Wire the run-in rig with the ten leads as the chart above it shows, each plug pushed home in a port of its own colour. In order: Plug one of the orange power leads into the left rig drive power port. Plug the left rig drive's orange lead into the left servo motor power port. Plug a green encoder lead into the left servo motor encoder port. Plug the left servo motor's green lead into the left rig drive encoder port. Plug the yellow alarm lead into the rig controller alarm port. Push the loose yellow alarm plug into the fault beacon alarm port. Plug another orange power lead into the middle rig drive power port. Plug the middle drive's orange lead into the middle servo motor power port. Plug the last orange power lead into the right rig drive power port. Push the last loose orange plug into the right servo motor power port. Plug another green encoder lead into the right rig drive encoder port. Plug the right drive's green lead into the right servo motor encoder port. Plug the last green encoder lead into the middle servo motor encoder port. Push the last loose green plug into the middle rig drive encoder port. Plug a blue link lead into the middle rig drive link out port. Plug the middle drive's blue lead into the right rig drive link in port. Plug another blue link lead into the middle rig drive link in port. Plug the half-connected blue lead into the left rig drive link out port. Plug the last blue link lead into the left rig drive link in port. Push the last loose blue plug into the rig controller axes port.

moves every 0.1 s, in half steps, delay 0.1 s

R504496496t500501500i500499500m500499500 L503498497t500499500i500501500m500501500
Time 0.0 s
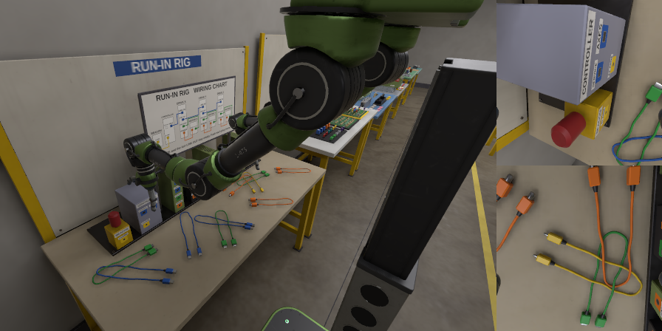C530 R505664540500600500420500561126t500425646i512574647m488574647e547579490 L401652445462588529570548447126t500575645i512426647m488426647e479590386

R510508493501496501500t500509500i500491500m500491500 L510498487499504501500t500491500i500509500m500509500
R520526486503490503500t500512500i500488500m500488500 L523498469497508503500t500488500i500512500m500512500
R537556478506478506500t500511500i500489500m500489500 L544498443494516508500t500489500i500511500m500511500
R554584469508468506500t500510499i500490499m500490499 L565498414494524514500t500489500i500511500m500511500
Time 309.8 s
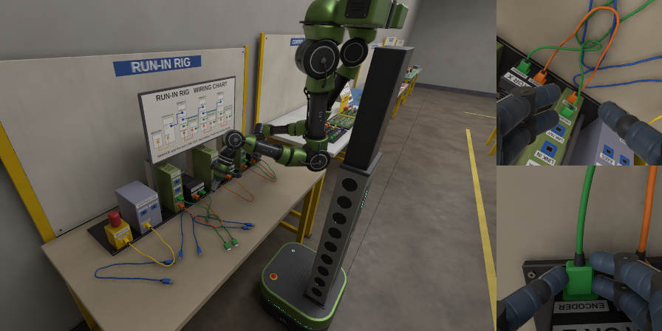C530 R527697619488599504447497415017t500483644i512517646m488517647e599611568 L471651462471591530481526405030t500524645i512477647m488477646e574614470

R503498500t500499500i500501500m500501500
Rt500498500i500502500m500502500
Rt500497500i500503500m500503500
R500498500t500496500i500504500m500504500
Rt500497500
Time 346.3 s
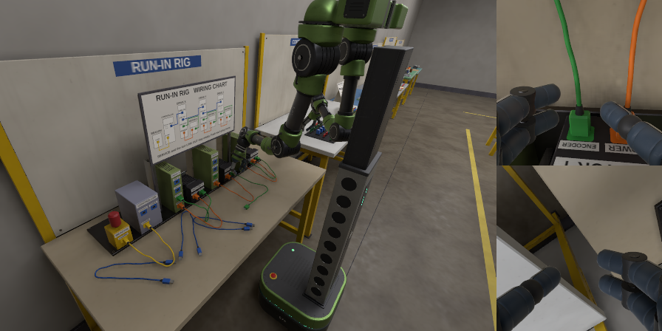C530 R605650643462591518415474455030t500476646i512523646m488523647e627614542 L497689556498598518434512426032t500526645i512476646m488476646e549614485

L580476400525418516500
L578478397527410512500
L574480395526406508500
L557482385524404502500
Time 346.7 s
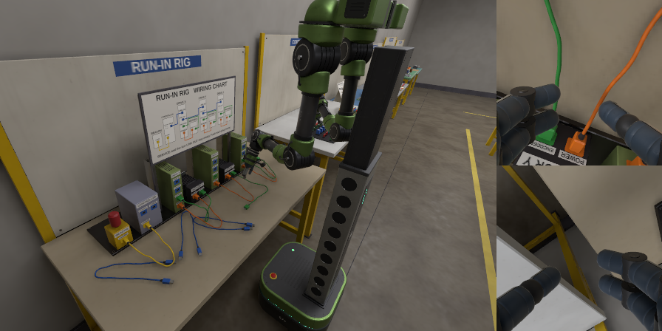C530 R605650643462591518415474455030t500476646i512523646m488523647e627614542 L509685541480594526472520406031t500525646i512476646m488476646e559615465

L535484379521404494500
L498490377516402488500
L469496381511402484500
L455508384507402482500
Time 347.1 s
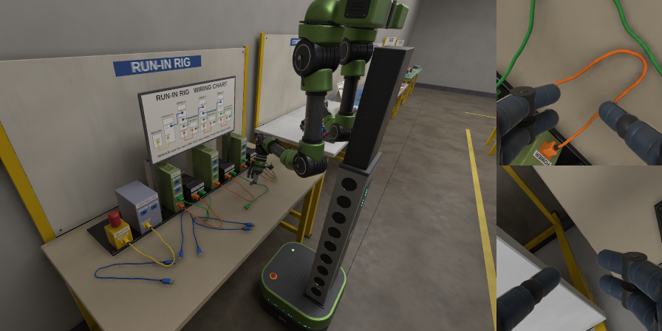C530 R605650643462591518415474455030t500476646i512523646m488523647e627614542 L511683523471593523523530407031t500525646i512476646m488476646e567614454

L455520386502406483500
L470540393498416484500
L483556408494430482500
L495562434490454483500
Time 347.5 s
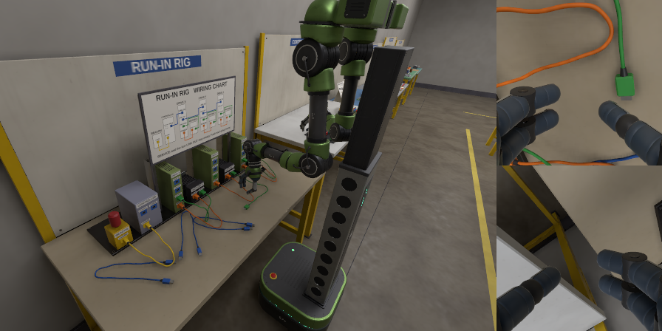C530 R605650643462591518415474455030t500476646i512523646m488523647e627614542 L505688506472596509565526429031t500525646i512476646m488476646e572613456

L498560461488476484500
L498542481
L500524493
hold
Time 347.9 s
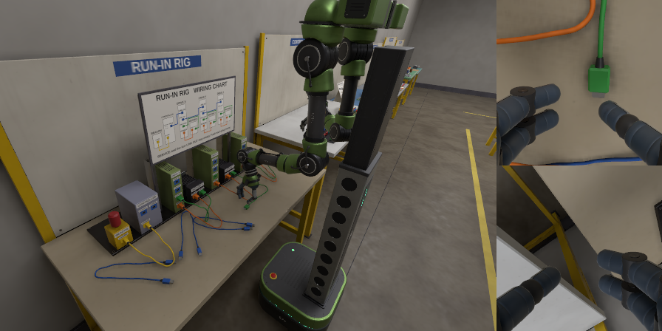C530 R605650643463591518415474455030t500476646i512523646m488523647e627614542 L505696501478598502574518435031t500525646i512476646m488476646e569614460

hold
hold
hold
L510514500497490492500
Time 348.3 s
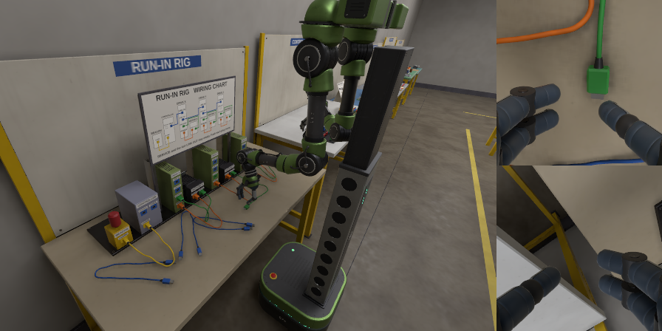C530 R605650643462591518415474455030t500476646i512523646m488523647e627614542 L505697501478598502574518435031t500525646i512476646m488476646e569614460

L517528502493484488500
L521540504490480483500
L518544504488482481500
L512542503487488482500
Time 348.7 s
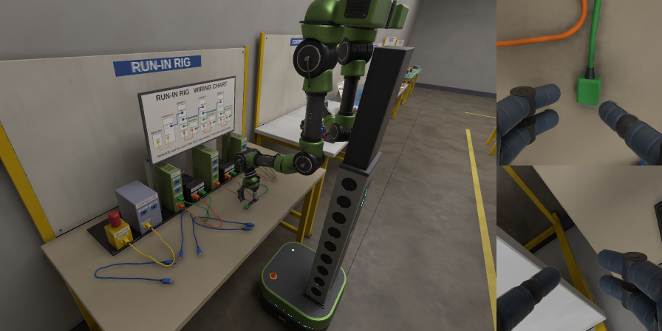C530 R605650643463591518415474455030t500476646i512523646m488523647e627614542 L507702501486599496581509442031t500525646i512476646m488476646e565615464

L506538501488494484500t500495500i500504500m500504500
L503528500492498489500t500494500
L502516499t500494500i500504500m500504500
Lt500494500i500505500m500505500
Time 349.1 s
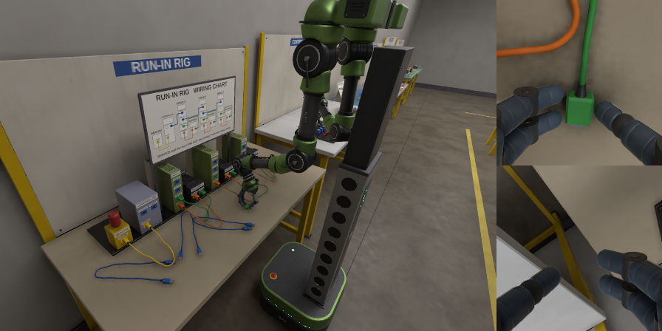C530 R605650643463591518415474455030t500476646i512523646m488523647e627614542 L508707501493599490582500443022t500519646i512480646m488480646e559615468

Lt500494499
Lt500499499i500504500m500505500
Lt500495498i500503499m500503499
Lt500489496i500507498m500507497
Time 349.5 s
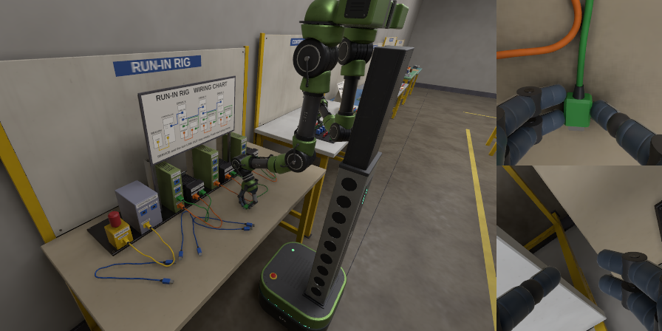C530 R605650643462591518415474455030t500476646i512523646m488523647e627614542 L508707501493599490583500444019t500518646i512481646m488482647e559615468

Lt500483493i500512496m500511495
L503500498t500483492m500513495
L502484499504500505500t500484493i500513495
L500468500508500511500
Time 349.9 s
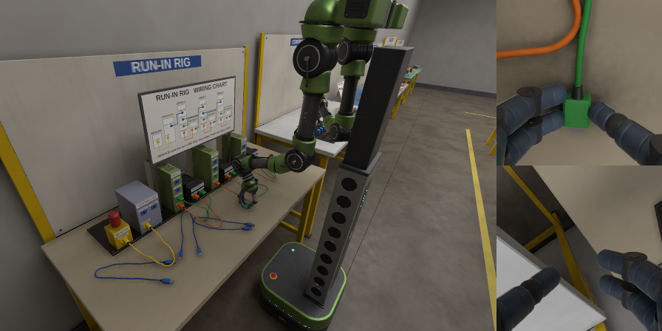C530 R605650643463591518415474455030t500476646i512523646m488523647e627614542 L508707501493599490583501444016t500515644i512481646m488482646e559615468

L494452505514500519500
L489446508517502522500t500490497i500510497m500510497
L486450511517510522500
L484454515514522522500
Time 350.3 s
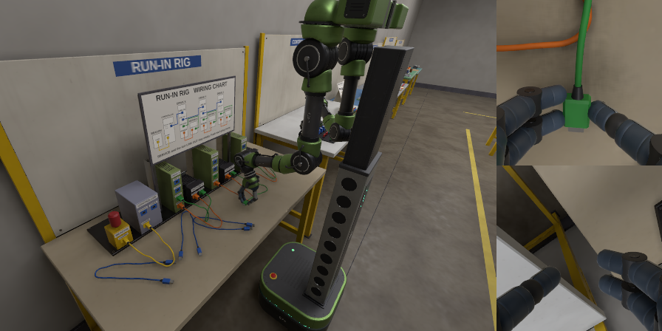C530 R605650643462591518415474455030t500476646i512523646m488523647e627614542 L506699503482598498581514443017t500516645i512482646m488482646e566615463

L479456518508542521500t500489496i500509497m500509497
L472456523504560522500
L468454527498576521500
L463452530494586522500
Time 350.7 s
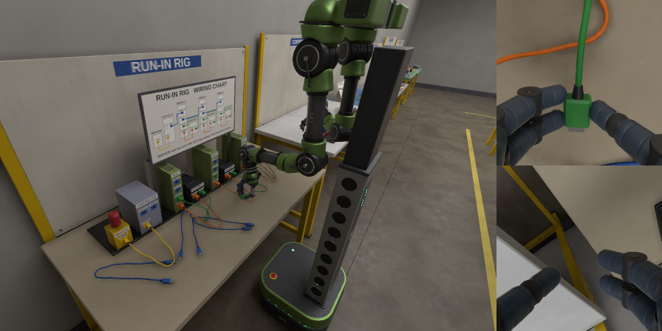C530 R605650643463591518415474455030t500476646i512523646m488523647e627614542 L502692506472596508561524424017t500516645i512482646m488482646e569614459

L458452534490590523500
L455456536486592521500
L452462539480592517500
L450468543477592512500
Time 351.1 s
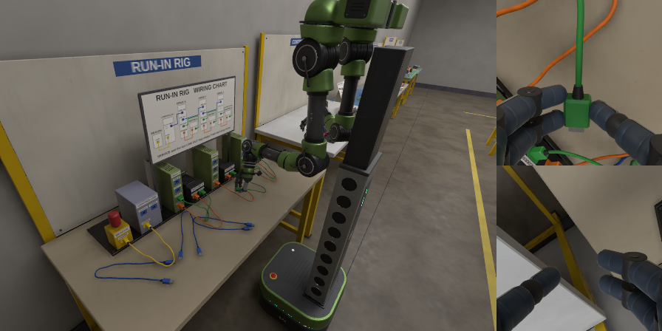C530 R605650643462591518415474455030t500476646i512523646m488523647e627614542 L495685512468593517515523404017t500516645i512482646m488482646e568614458

L446478545475592506500
L445488546473592500500t500488495i500510497m500510497
L444496545472592496500t500489496i500509497m500509497
L442500546472588493500t500488496i500510497m500510497
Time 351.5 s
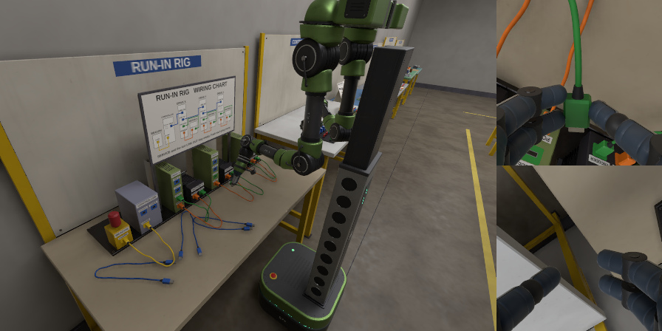C530 R605650643463591518415474455030t500476646i512523646m488523647e627614542 L487683520476595518466509406017t500516645i512482646m488482646e563615463

L433506550475570486500t500489496i500509497m500509497
L426512555478550484500t500488495i500511496m500511496
L430512553484528485500t500489496i500509497m500509497
L441508544t500488495i500511496m500511496
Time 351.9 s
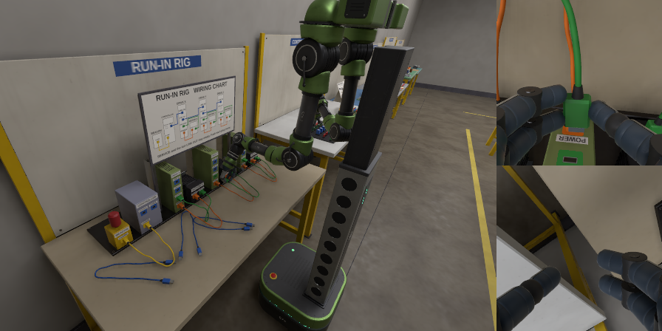C530 R605650643463591518415474455030t500476646i512523646m488523647e627614542 L476685528489599512438502421016t500516645i512482646m488482646e553615474

L463504528496504495500t500486494i500512496m500512496
L482500513t500488495i500511496m500511496
Lt500490496i500510497m500509497
hold
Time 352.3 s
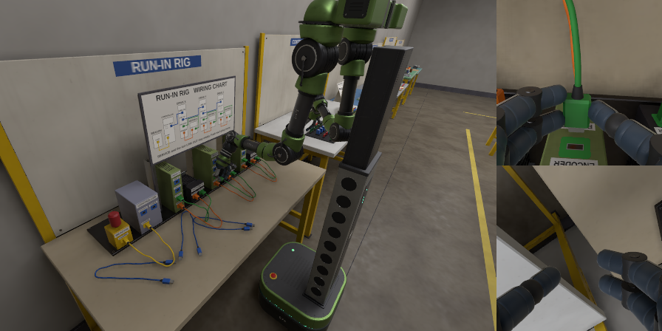C530 R605650643463591518415474455030t500476646i512523646m488523647e627614542 L471685531491599510437502422016t500515645i512482646m488482646e548614479

hold
hold
hold
hold
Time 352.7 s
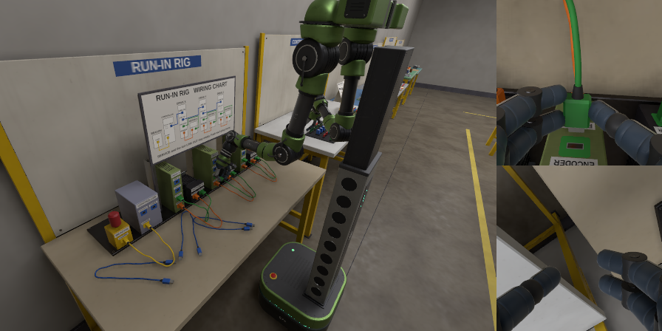C530 R605650643463591518415474455030t500476646i512523646m488523647e627614542 L471685532491599510437502422017t500516645i512482646m488482646e548614479

L495498504500502497500
L490498507501502494500
L484498509500502493500
L483498510498502494500
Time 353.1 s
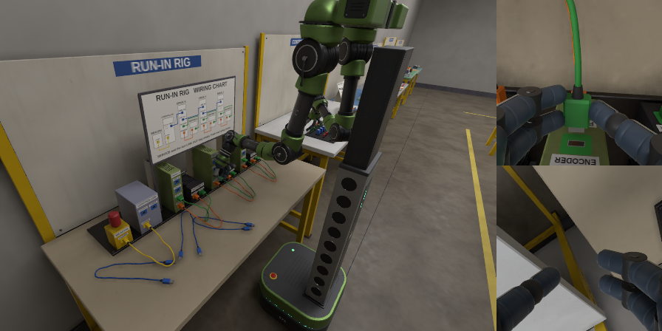C530 R605650643462591518415474455030t500476646i512523646m488523647e627614542 L470685533493599511436504423017t500516645i512482646m488482646e546614481

L483500510
L486498511
L487500510
L487498510
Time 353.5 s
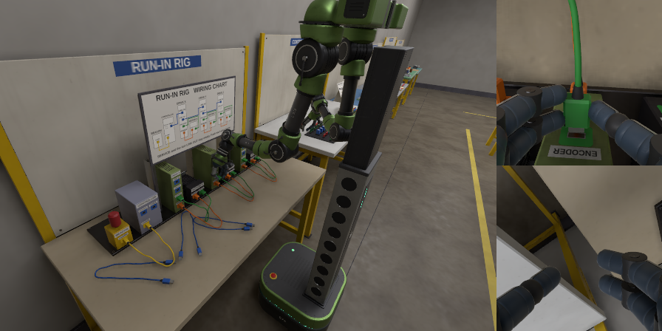C530 R605650643463591518415474455030t500476646i512523646m488523647e627614542 L468685534495599510436504423017t500516645i512482646m488482646e543613484

L487498510
L488498507
Lt500488496i500511496m500511496
L492498506t500487495i500513496m500512496
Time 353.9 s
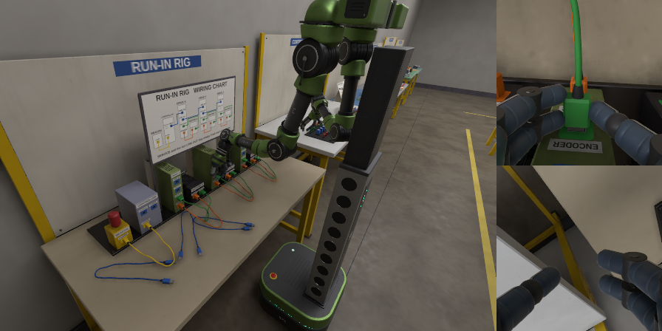C530 R605650643462591519415474455030t500476646i512523646m488523647e627614542 L466685535495599509436504423017t500516645i512481646m488482646e541613485

Lt500485494i500514495m500514495
L494498505
Lm500513495
hold
hold
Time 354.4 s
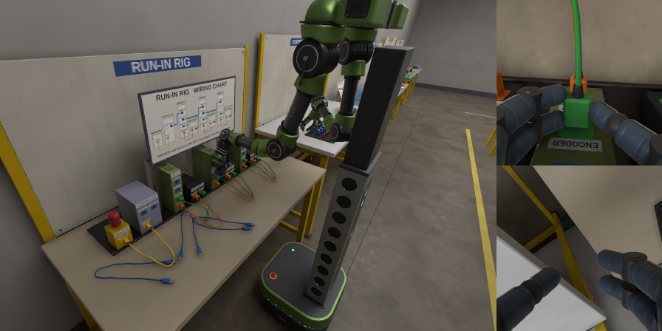C530 R605650643462591518415474455030t500476646i512523646m488523647e627614542 L466685535495599509436504423016t500515645i512482646m488482646e541613485

L489498508
L486498511
L482498513
L481496514
L482498513
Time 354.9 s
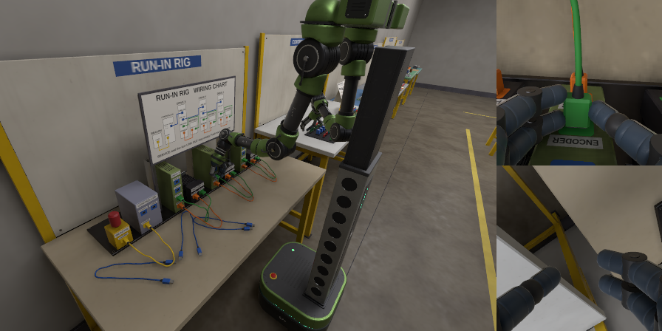C530 R606650643462591519415474455030t500476646i512523646m488523647e627614542 L465685536496599509436504423016t500515645i512482646m488482646e540612486

hold
L494498505t500484493i500512496m500512496
L500496500
L505498496
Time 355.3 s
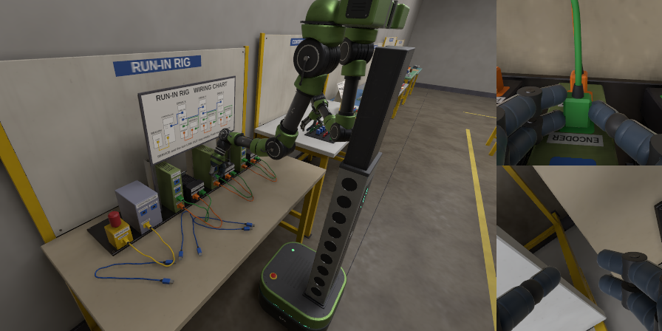C530 R606650643462591519415474455030t500476646i512523646m488523647e627614542 L465685536495599509436504423016t500515645i512482646m488482646e540612486

L506498495
L506498495
hold
Lt500489495i500508497m500509497
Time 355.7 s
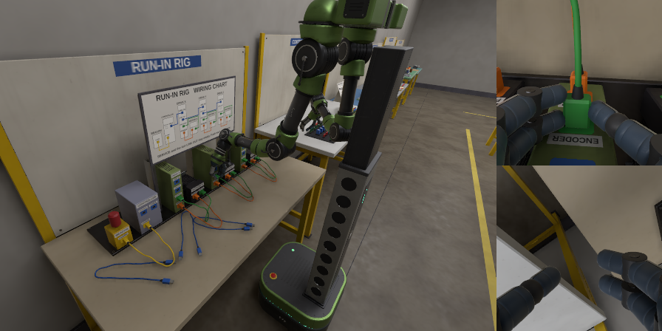C530 R605650643463591518415474455030t500476646i512523646m488523647e627614542 L465685536495599510436504423016t500515645i512482646m488482646e541613485

Lt500488495i500509497
Lt500486494i500510496m500511496
Lt500484494i500512496m500512496
Lt500487495i500509497m500510497
L503498498t500496498i500503499m500503499
L502496499t500501500i500499500m500499500
Lt500502500i500498500m500498500
L500498500t500503500i500497500m500497500
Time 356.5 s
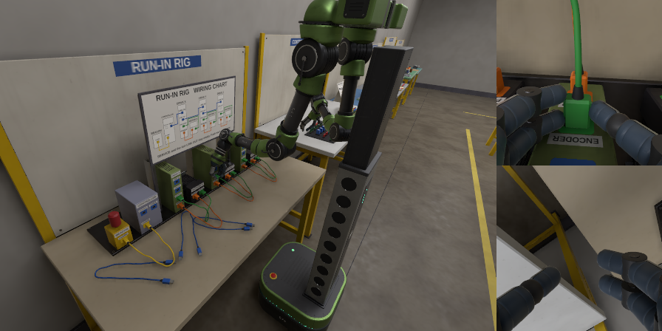C530 R605650643463591518415474455030t500476646i512523646m488523647e627614542 L465685536495599510436504423019t500517645i512480646m488481647e541613485

L500498500t500503500i500496500m500496500
Lt500503500i500498500m500498500
Lt500504500m500499500
hold
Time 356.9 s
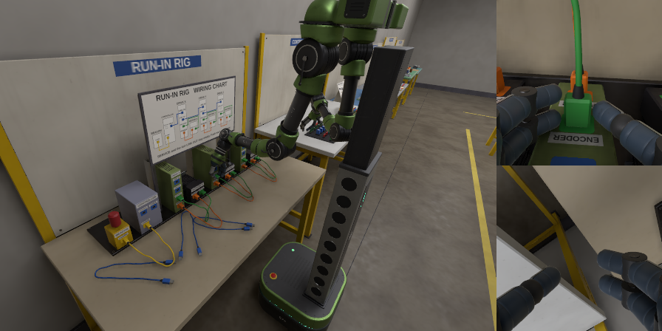C530 R605650643463591518415474455030t500476646i512523646m488523647e627614542 L465685536495599510436504423026t500521645i512477646m488478647e541612486

R499500496500502500500t500502500i500498500m500497500 L503496498
R488508487496510501500t500505499i500497500m500496499 L508486494
R470518473492520499500t500502500i500498500m500498500 L516472485
R444534455486534501500 L525460474t500501500
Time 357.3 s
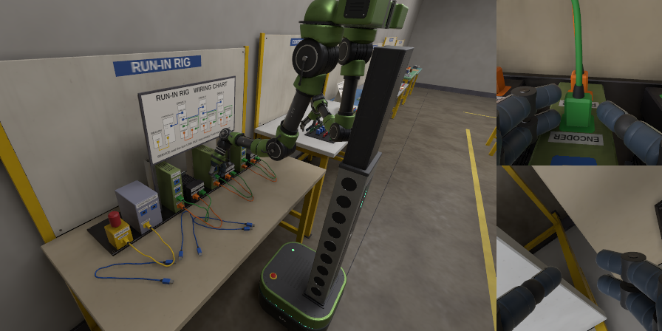C530 R604651642463591518414473457025t500479645i512521646m488520647e628614542 L466684536495599510436504423028t500523645i512477646m488478647e542613485

R422546439482548503500 L533454458m500499500
R404556422482560509500 L530448427503496500500
R396562411481566512500 L525444399507490502500
R400562393482570516500 L514442375509480506500
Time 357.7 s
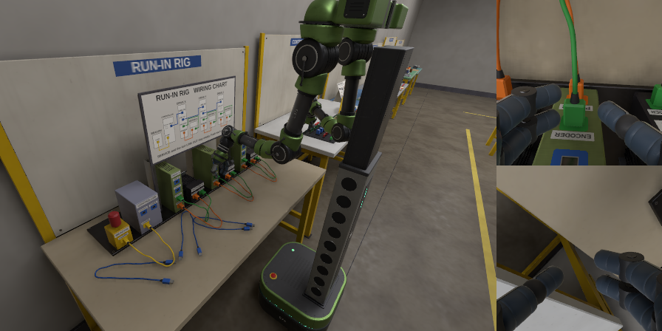C530 R592658633466592520407469482025t500479646i512521646m488521647e632614542 L470677529494599510437504423030t500524645i512477646m488477647e549615477

R410560380482572519500 L507444362513474508500
R424554365482572519500 L503444358516468511500
R435548356480572517500 L502444356517466510500
R443544350476572515500 L504442355519464508500
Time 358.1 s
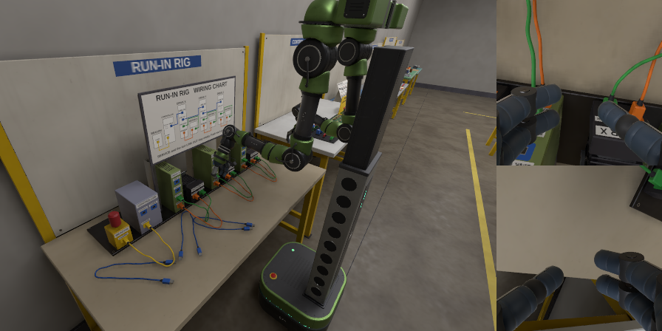C530 R577667615466591525411461521025t500478646i512521646m488521647e640613541 L471668508489598517448508415030t500524645i512477646m488477647e561615467

R447542350474572512500 L502442356519466508500
R447540350469574508500 L502442356520466510500
R447540350466574501500 L502444359519466508500
R446540348461574494500 L502448366520468507500
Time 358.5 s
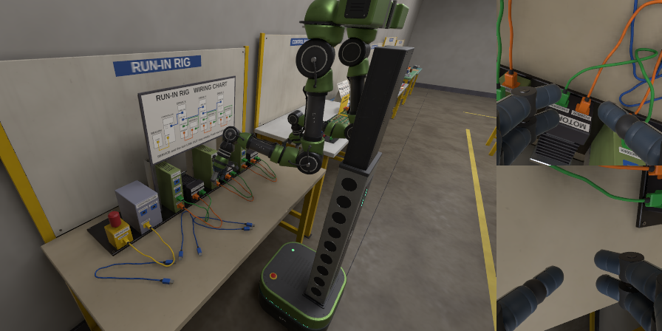C530 R569674592471592527429461558025t500478646i512521646m488521647e647612545 L471659486481595525463516408030t500524645i512477646m488477647e571614466

R445540349460574490500 L502452379518470507500
R445540349460576483500 L500460400515476504500
R442540349462578479500 L501470424510482503500
R433532353464578475500 L501482452
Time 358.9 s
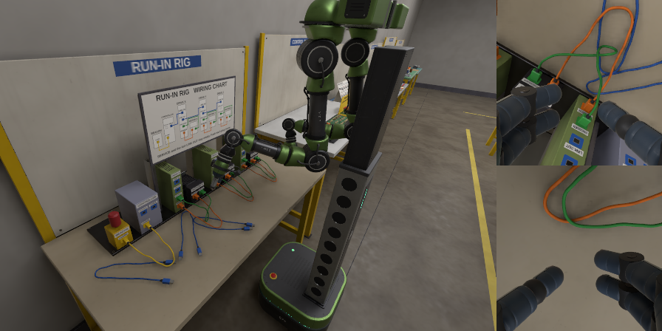C530 R561681569486597518457478588025t500478646i512521646m488521647e642614553 L470652468473591531477525406030t500524645i512477646m488477647e573614470

R422524359468578474500 L501490474503494500500
R411510374472576476500
R404498392479570478500
R413490417485558484500
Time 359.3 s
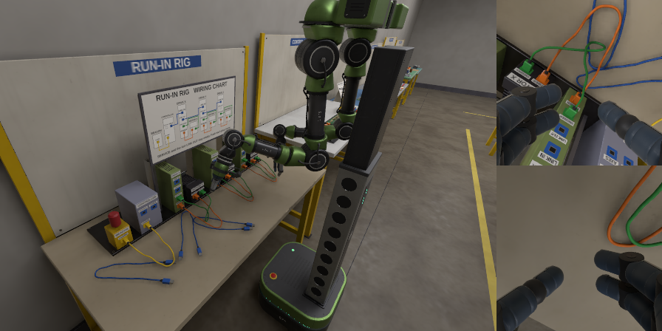C530 R549685548505600505495495600025t500478646i512521646m488521647e629615557 L470650463472591532480527406030t500524645i512477646m488477647e573614471

R427488440492546489500
R455490464
R476494481496516498500
R492496493
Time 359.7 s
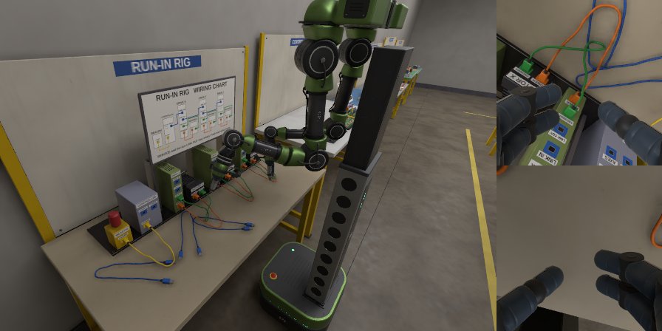C530 R538683539512599499518499598025t500478646i512521646m488521647e620615558 L470650463472591531481527406030t500524645i512477646m488477647e573614471

hold
hold
L503500500
hold
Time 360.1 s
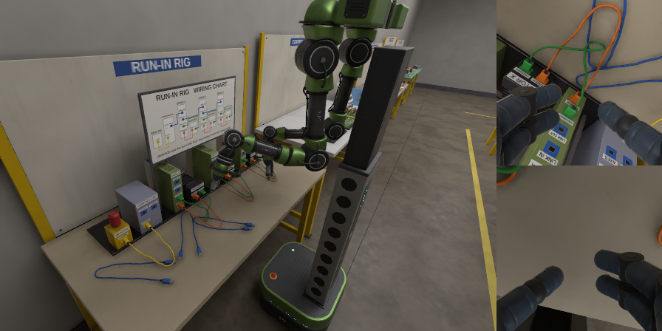C530 R538683538512599497520500598025t500478646i512521646m488521647e620615558 L470650463472591531481527406030t500524645i512477646m488477647e573614471

B498505500
B496514500
B493526500
B490536501
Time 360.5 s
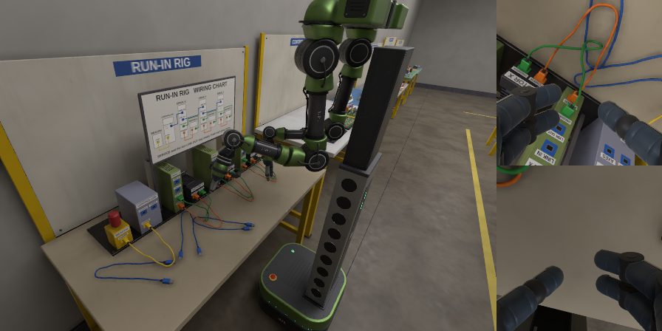C530 R536683535512599497520501598025t500478646i512521646m488521647e618615553 L469650460472591531481526405030t500524645i512477646m488477647e571614466

B487545501
B485552501
B484557500
B483561501
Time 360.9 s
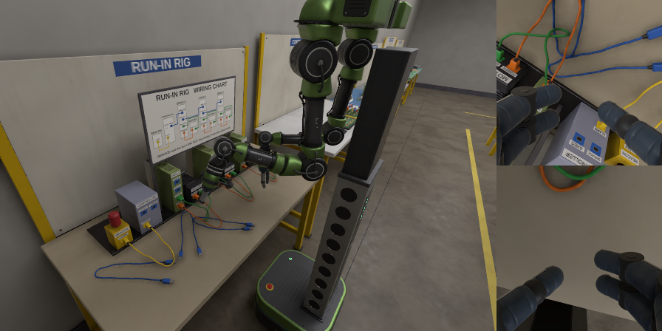C530 R528683513512599497520500598025t500478646i512521646m488521647e610615533 L461651438472591531481527406030t500524645i512477646m488477647e564614446

B482563501
B482564501
B483562501
B484558501
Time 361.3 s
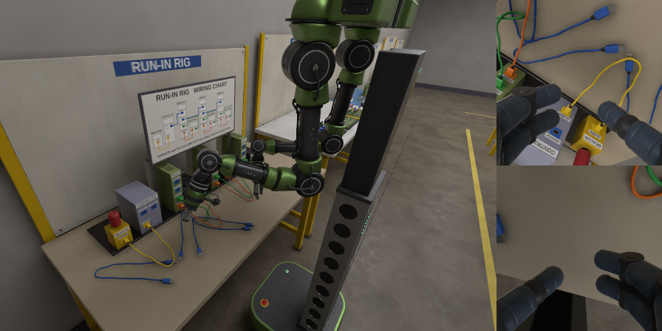C530 R518683488512599497519500598025t500478646i512521646m488521647e600615508 L451651412472591531481527406030t500524645i512477646m488477647e554614421

B485552501
B487545500
B490537500
B493527500
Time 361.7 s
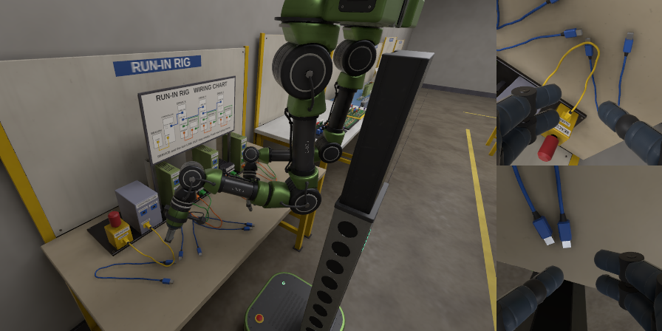C530 R511683469512599498519500598025t500478646i512521646m488521647e593615489 L444651393472591532481527406030t500524645i512477646m488477647e547614402

B495516501
hold
hold
hold
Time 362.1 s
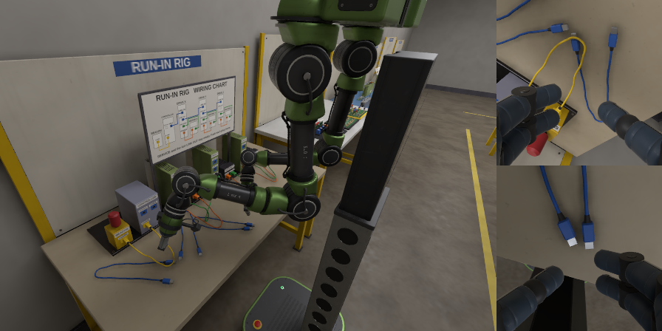C530 R510683465512599497519500598025t500478646i512521646m488521647e592615485 L443651389472591531481527406030t500524645i512477646m488477647e546614398

hold
hold
hold
hold
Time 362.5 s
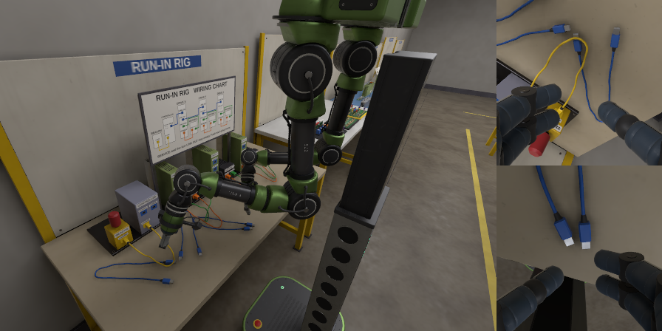C530 R510683465512599497519500598025t500478646i512521646m488521647e592615485 L443651390472591531481527405030t500524645i512477646m488477647e546614398

hold
hold
R505514504
R505530504
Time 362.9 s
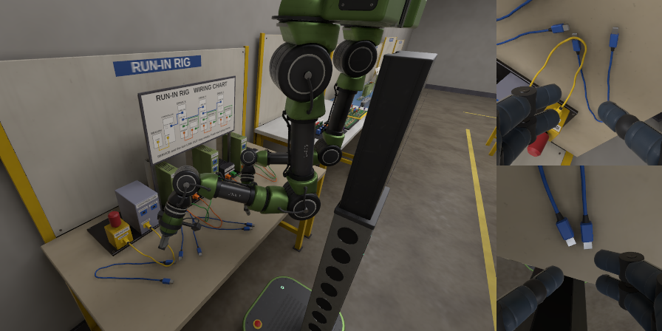C530 R510683465512599497519500598025t500478646i512521646m488521647e592615485 L443651389472591531481527405030t500524645i512477646m488477647e546614398

R506550505
R506562505
R506562505
R505554504
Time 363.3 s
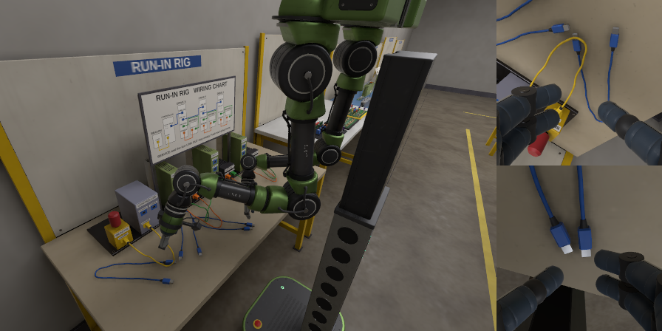C530 R510692466513599497519500598025t500478646i512521646m488521647e591615485 L443651389472591531481527405030t500524645i512477646m488477647e546614398

R504534505
R502518503501502502500
hold
hold
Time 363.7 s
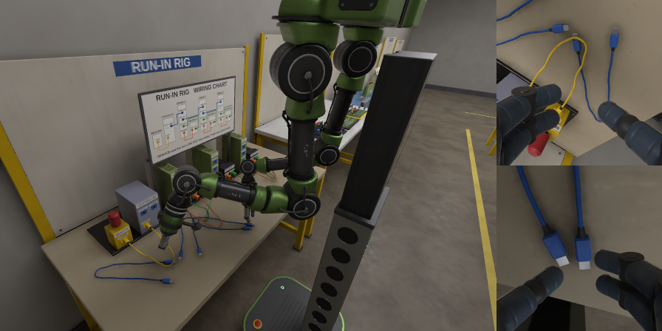C530 R510696467512599498520500598025t500478646i512521646m488521647e590615485 L443651390472591531481527405030t500524645i512477646m488477647e546614398

hold
hold
R484498505500498500500
R466498510
R458506514
